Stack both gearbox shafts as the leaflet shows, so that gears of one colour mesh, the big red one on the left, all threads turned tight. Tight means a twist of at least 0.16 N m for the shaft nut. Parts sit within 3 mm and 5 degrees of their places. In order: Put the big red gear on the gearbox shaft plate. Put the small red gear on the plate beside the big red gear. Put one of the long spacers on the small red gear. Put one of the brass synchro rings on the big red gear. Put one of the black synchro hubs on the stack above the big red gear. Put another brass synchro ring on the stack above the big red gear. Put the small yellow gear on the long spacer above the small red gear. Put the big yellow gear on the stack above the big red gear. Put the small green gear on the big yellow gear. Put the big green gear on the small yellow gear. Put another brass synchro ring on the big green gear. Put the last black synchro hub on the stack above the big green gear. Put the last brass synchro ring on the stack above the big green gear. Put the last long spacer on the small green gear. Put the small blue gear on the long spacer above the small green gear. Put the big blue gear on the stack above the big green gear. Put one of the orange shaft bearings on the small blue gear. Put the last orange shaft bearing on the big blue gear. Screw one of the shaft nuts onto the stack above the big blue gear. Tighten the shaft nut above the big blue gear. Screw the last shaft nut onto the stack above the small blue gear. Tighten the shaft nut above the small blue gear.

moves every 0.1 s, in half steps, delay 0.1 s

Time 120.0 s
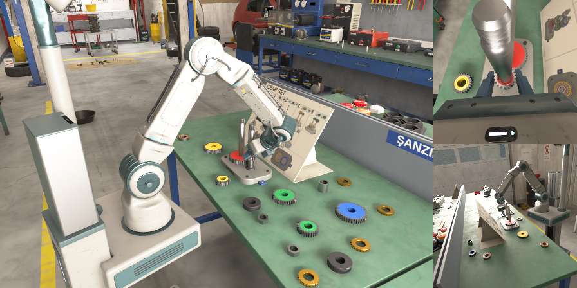C526 R529646519460571558582500557041e493541473

R500534500500500500500
R499522498
R499514498
hold
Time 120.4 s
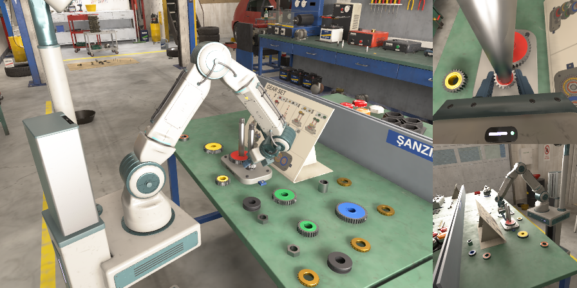C526 R529652519460571558582500557041e496544474

hold
R500500500500500500510
hold
hold
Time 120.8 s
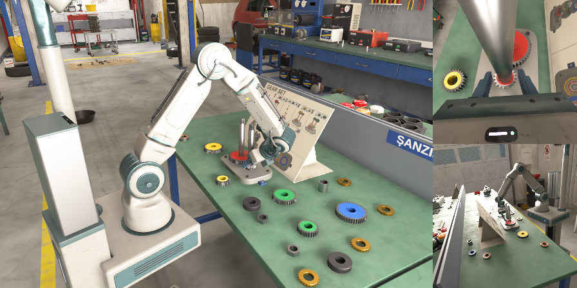C526 R529652519460571558582500557051e496544474

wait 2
R511490484
R522480466
R541468444
R554462434
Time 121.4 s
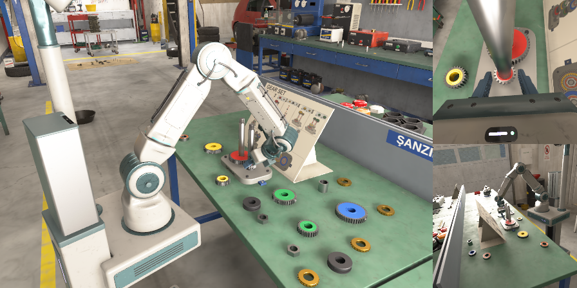C526 R532649515460571558583500556051e496543472

R567458429
R574460430
R584464438
R593470448500500500495
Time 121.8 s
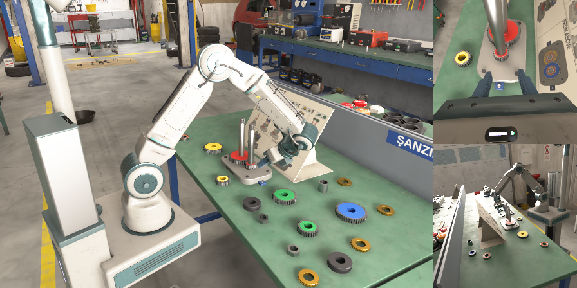C526 R546641500460571558582500557051e502546466

R600482460
R605494471
R609508480
R610520486
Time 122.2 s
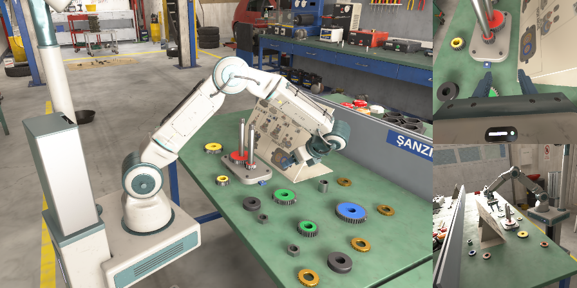C526 R567637492460571558582500557047e515557463

R604530487
R594536484
R570532484
R546522486
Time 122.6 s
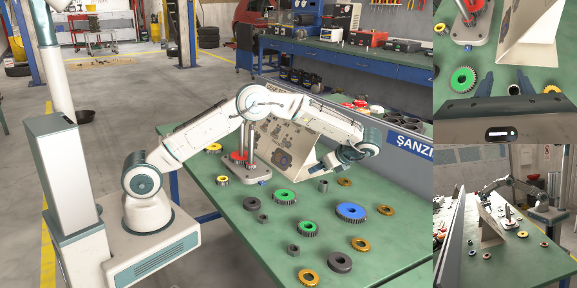C526 R588643489459571558582501557046e529577460

R523510492
hold
hold
hold
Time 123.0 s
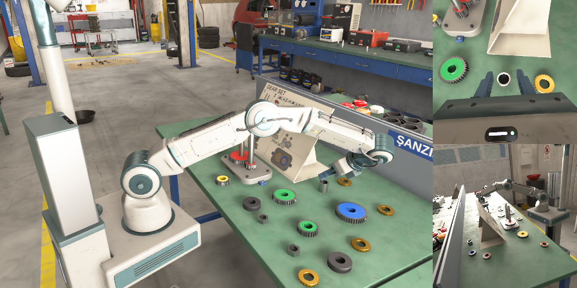C526 R592645487460571558582500557046e531581458

R494516501
R490534502
R492546501
R496546502
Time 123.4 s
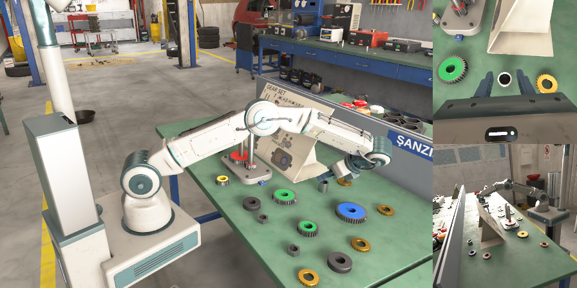C526 R591650488460571558582500557046e531581459

R498536501
R498522501
R500510500
R500504500
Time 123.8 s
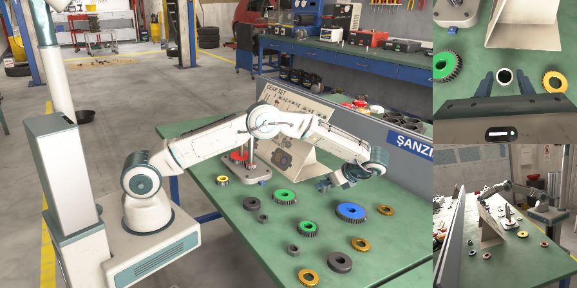C526 R590656488460571558582500557046e532584459

hold
R500500500500500500475
R500500500
hold
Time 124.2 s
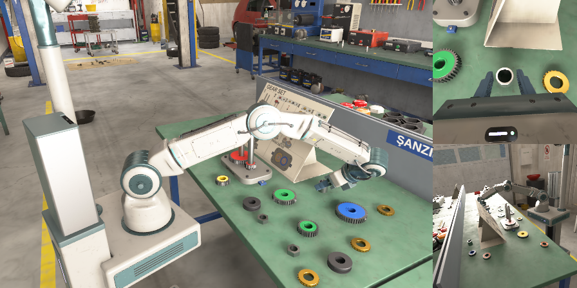C526 R590657488460571558582500557032e532584459

hold
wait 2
R496478500500496500500
R490454502500492500500
R474426511500488500500e480458518
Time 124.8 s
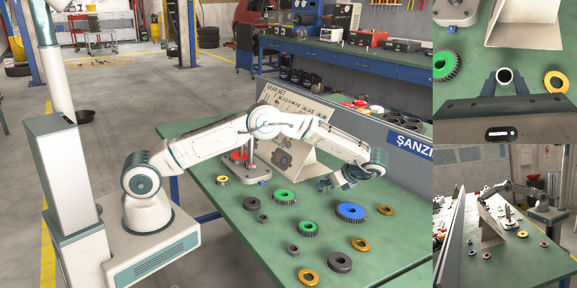C526 R590654488459571557581500558032e531582459

R457412521500484500500
R441404531500482500500
R433406532500484500500
R430412535501486502500
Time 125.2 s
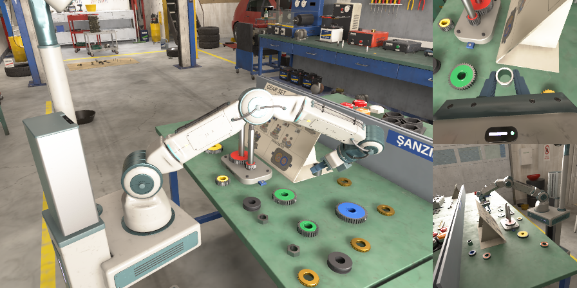C526 R580636492453571553575500566032e522567464

R427414537501486502500
R425418538500486500500
R421420540500486500500
R418426543500486500500
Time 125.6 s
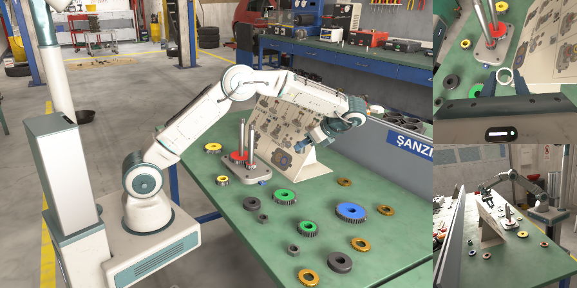C526 R565619500449571548568499573032e509552468

R417430544500486500500
R412436544500486500500
R409444545499486503500
R406460549499484503500
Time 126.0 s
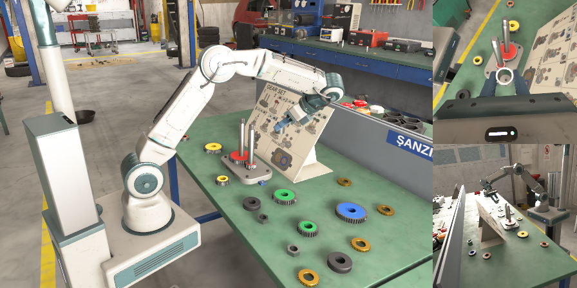C526 R547605509444571543561499580032e494541470

R409476547500484500500
R427492537500486500500
R452502524500490500500
R477506512
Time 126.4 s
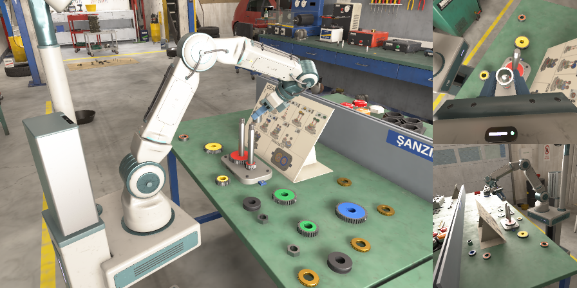C526 R530601518440571536552500586032e485536470

hold
hold
hold
hold
hold
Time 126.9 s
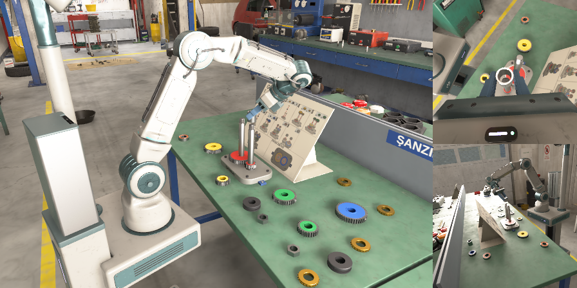C526 R529602519439571536551500586032e484536470

R500512500
R500526500
R500534500
R502536499
R499538498
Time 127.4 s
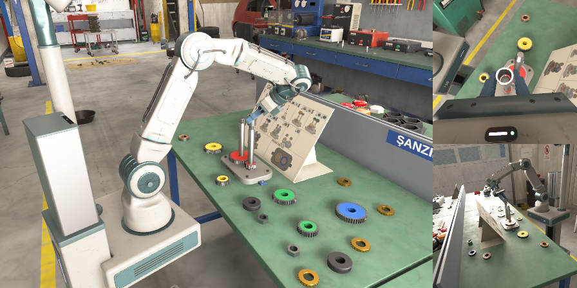C526 R529607519439571536551500586032e486537471

R499544498
R500558500
R500574500
R500586500
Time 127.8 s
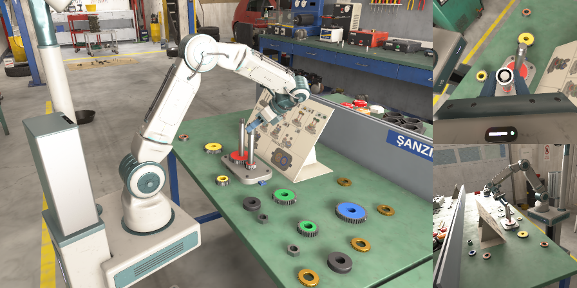C526 R529618519439571536551500586032e489539473

R500588500
R500586500500500500500
R502578499
R501560497
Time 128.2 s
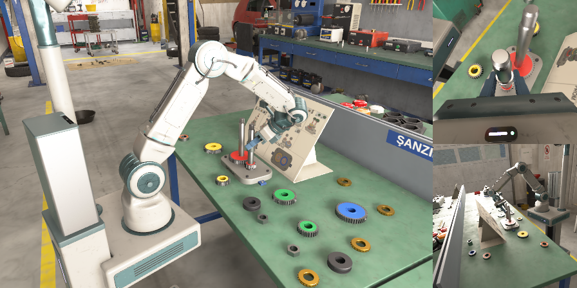C526 R528636519439571536551500586032e496545477

R499542498
R499526498
R500516500
R500508500
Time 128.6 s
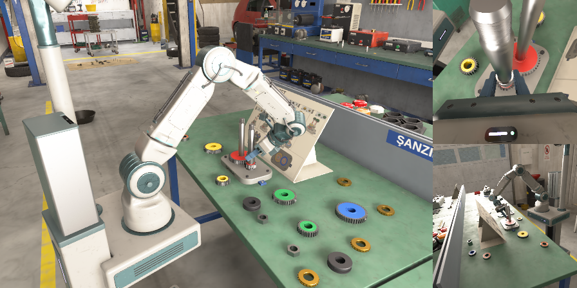C526 R529644519439571536551500586032e499547478

hold
hold
R500500500500500500510
R500498500500500500509
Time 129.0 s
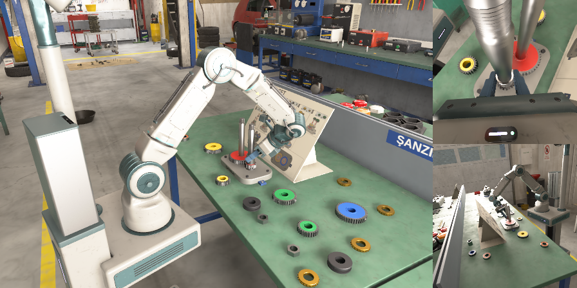C526 R529645519439571536551500586034e499547478

hold
hold
hold
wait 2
R512484492
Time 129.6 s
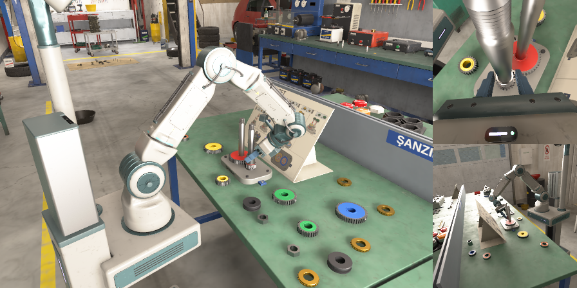C526 R529644519439571536551500586041e499547478

R524466485500498500500
R531456477500490500500
R532458473500480500500
R532468468500470500500
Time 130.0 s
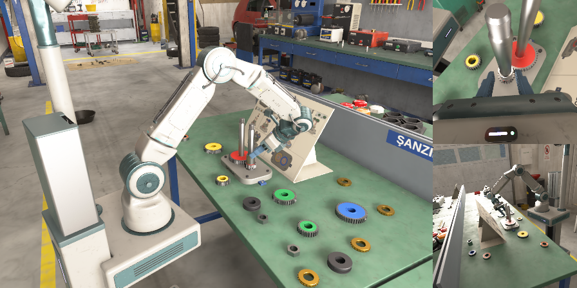C526 R534637515437571532545500589041e500547476

R529480461500462500500
R530488454500460500500
R533492446500460500500
R537494435500460500500
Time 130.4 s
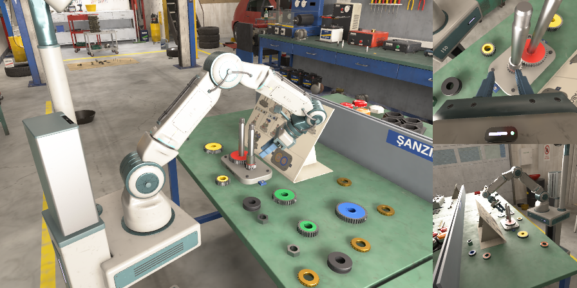C526 R541633505431571514519500598041e506552476

R541500429500458500500
R546502422500458500500
R550504416498458501500
R552506411498460501500
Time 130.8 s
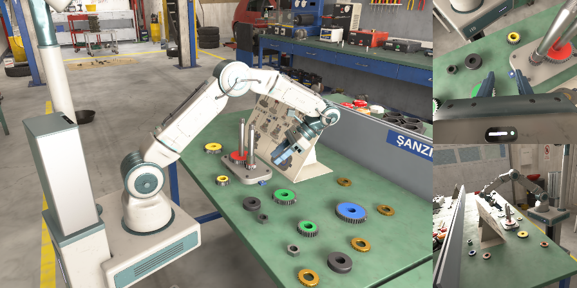C526 R550633489430571493489500599041e512558475

R553510408500460500523
R556512405500458500500
R559514401500458500500
R563516400499458498500
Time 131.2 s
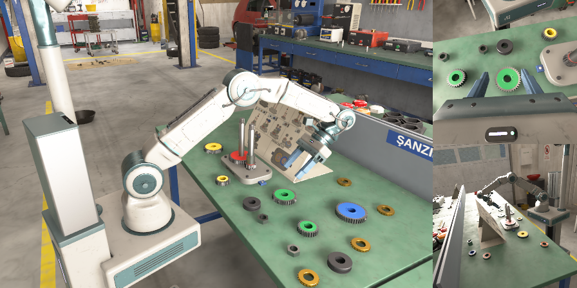C526 R562636470434571473461499592064e519564471

R564518397499458498500
R564518397499460498500
R564520399500460500500
R564522399500458500500
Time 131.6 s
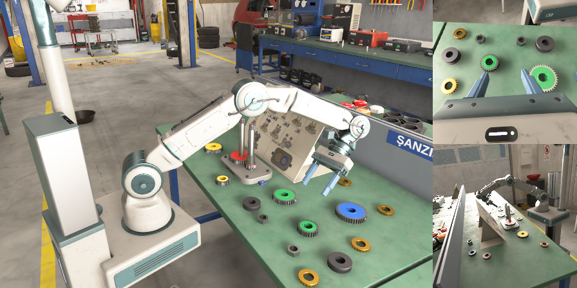C526 R575639449445571456437499577064e524570466

R563524402499458498500
R564522403499458498500
R563524406499458498500
R560524414499460498500
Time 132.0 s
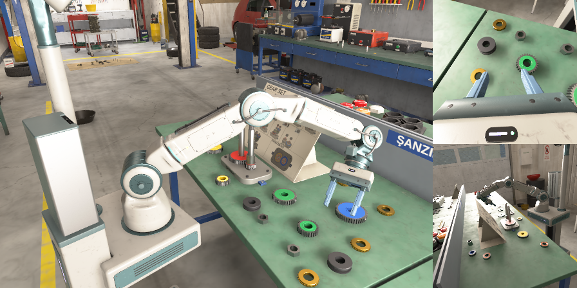C526 R588644429460571442417499556064e528575461

R554524425499462498500
R545518443499470498500
R531512462499478498500
R516506482
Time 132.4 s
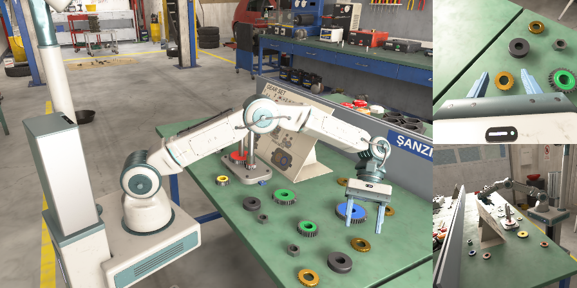C526 R597648416474570434407499537064e529578457

hold
R500502500
hold
hold
hold
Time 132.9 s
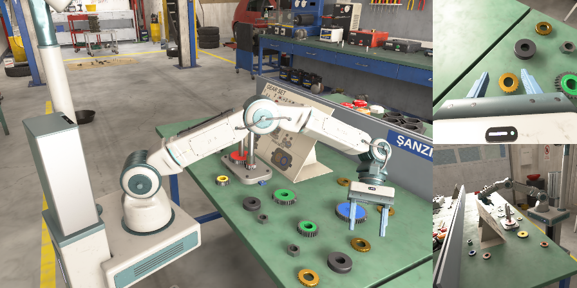C526 R598648415475570434406500535064e529578457

R496516502
R492534501502498499500
R492546501
R495544502500500500500
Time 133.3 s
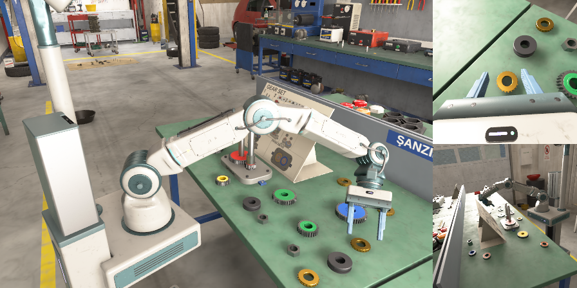C526 R596654415476571434406500535064e530578457

R496536502
R500524500
R500510500
R500504500
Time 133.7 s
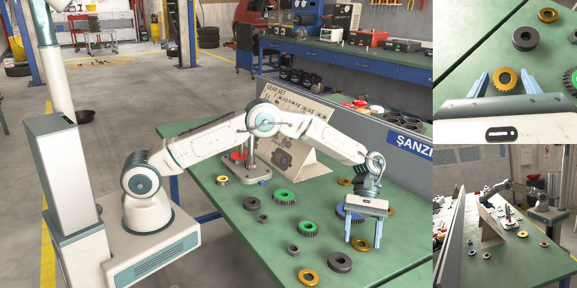C526 R596659416475571434406500535064e531581457

hold
R500500500500500500475
R500500500
hold
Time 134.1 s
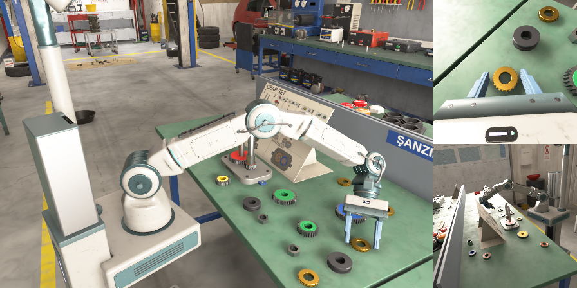C526 R596659416475571434406500535050e531581457

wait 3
R500480500
R497458503
R488434518500494500500
R476422539500490500500
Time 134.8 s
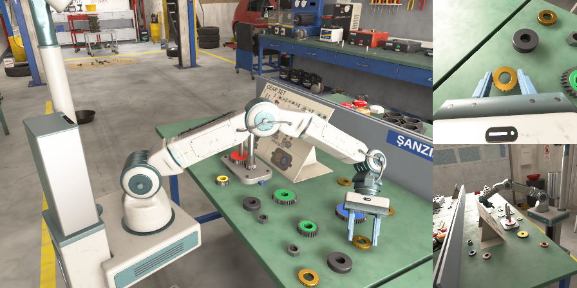C526 R596654416475571434406500535050e528576458

R463422560500488500500
R455430571500488500500
R450438579500488500500
R449442582500490500500
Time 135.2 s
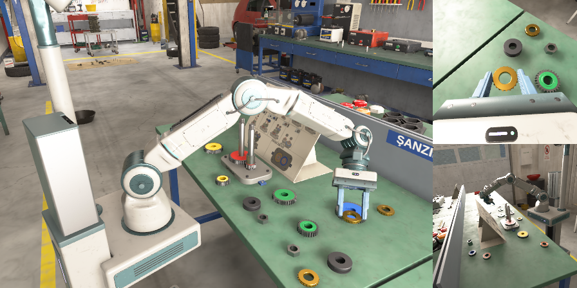C526 R588639428482571432403500526050e517560465

R447446583500490500500
R447450583501488502500
R445450584501488502500
R446452585498490501500
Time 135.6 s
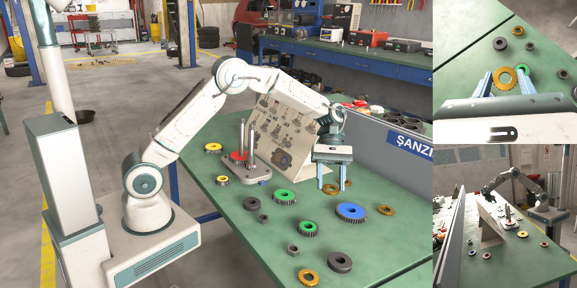C526 R577628446488571431402500518050e505549470

R446454585498490501500
R444456586500488500500
R444458586500488500500
R445460588500488500500
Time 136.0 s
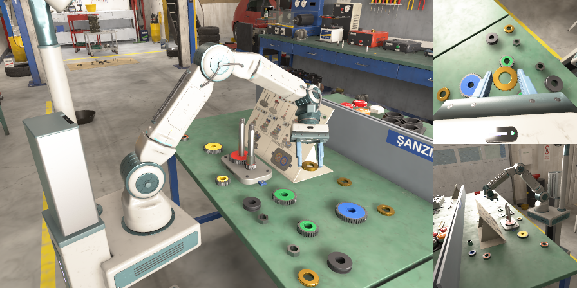C526 R566619463494571430400501509050e493542475

R445464588501488502500
R445464588501488502500
R443466589500486500500
R444468591500486500500
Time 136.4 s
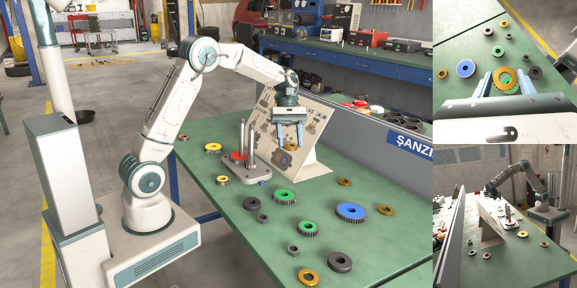C526 R554611482500571430400500501050e485538478

R442472590500486500500
R444474591500486500500
R442478592500484500500
R442480592500484500500
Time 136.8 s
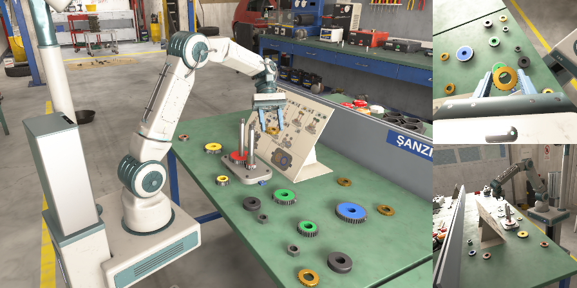C526 R543606500508571430401500490050e479537483

R442486592500482500500
R443492593501482502500
R444498591500480500500
R448502585500480500500
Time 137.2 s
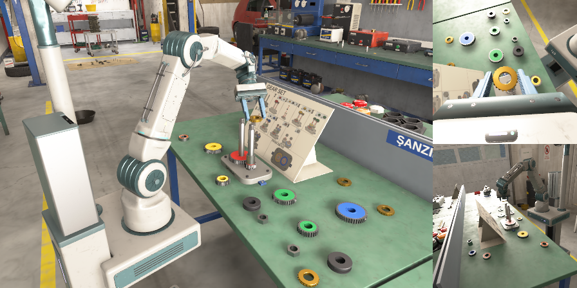C526 R531603520516571432403500477050e475539489

R459506564500484500500
R474506545500490500500
R489504520
R496502506500498500500
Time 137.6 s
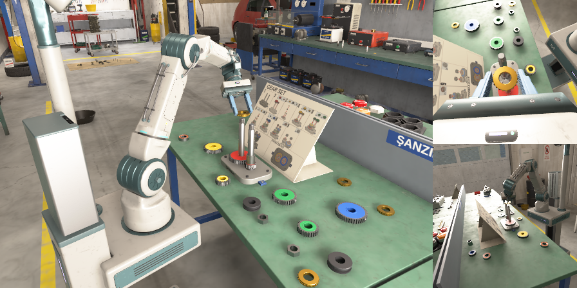C526 R523604532524571433406500467050e473541494

hold
hold
R500512500
R499526498
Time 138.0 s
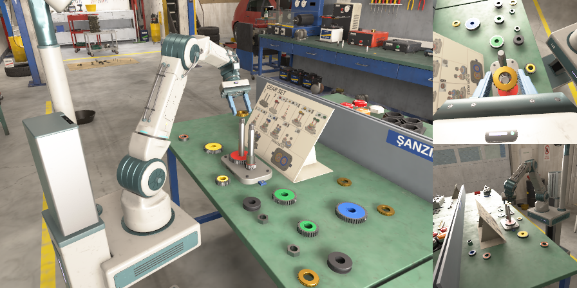C526 R523604532524571434406500467050e473541494

R499534498
R500534500
R500538500
R500544500
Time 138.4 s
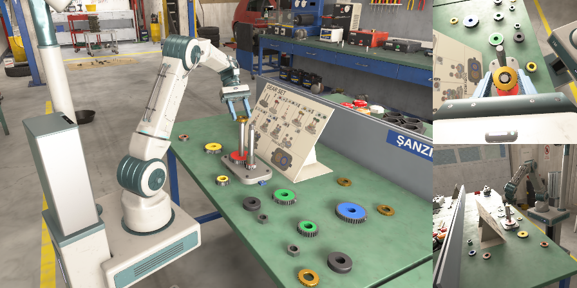C526 R523611532524571433406500467050e474542496

R500558500
R498574501
R498586501
R497590499501500502500
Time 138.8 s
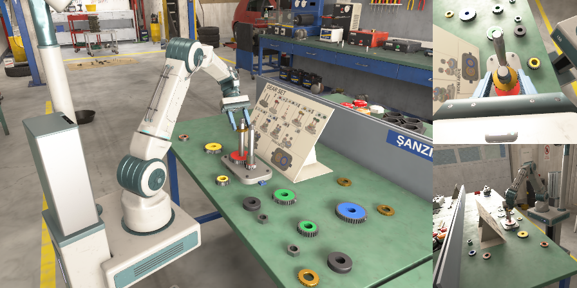C526 R523625532524571433406501467050e476546500

R497588499
R498580501
R498562501
R497542499
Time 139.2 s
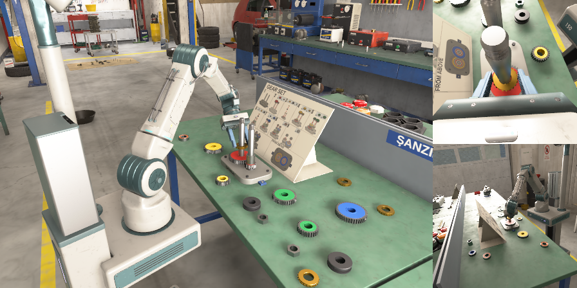C526 R523642532524571433406500466050e480551505

R497526499
R497516499
R497508499
hold
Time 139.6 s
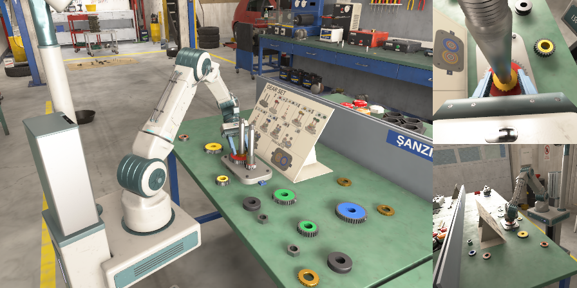C526 R523647532524571434406500466050e481553507

hold
R497498499500500500510
R497498499500500500509
hold
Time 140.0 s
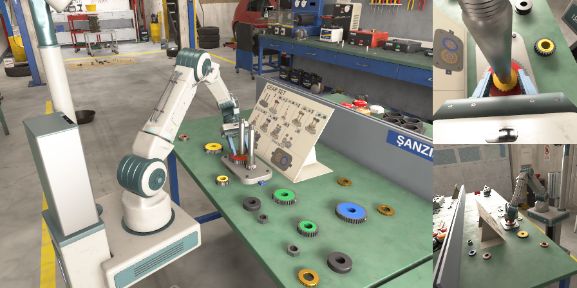C526 R523647532524571434406500466060e480553507

hold
hold
R500498500
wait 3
R500478500
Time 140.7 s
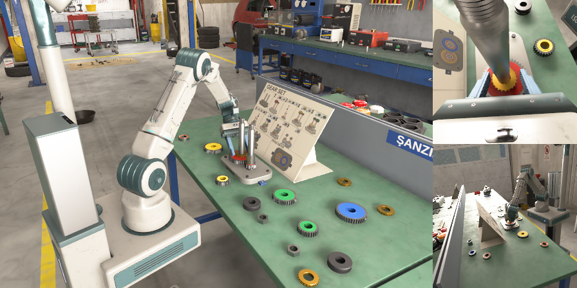C526 R523647532524571434406500466059e481553507

R500452500
R501424497
R502406495
R502392490
